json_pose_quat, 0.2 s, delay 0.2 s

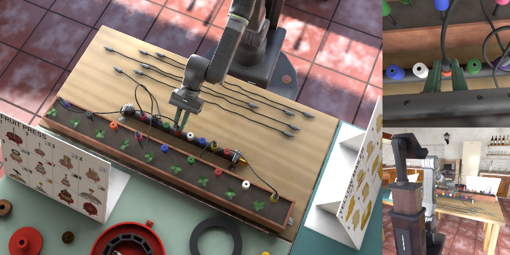R 583 -108 84, 72 -6 -69, -8 -100 0, 14. Base. Camera 1107 189 1519, -34 -16 -92, -36 93 -3
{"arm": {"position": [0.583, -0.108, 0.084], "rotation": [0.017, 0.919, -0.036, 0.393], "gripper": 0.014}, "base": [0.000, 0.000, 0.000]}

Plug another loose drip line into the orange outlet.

{"arm": {"position": [0.582, -0.108, 0.086], "rotation": [0.016, 0.920, -0.037, 0.390], "gripper": 0.024}}
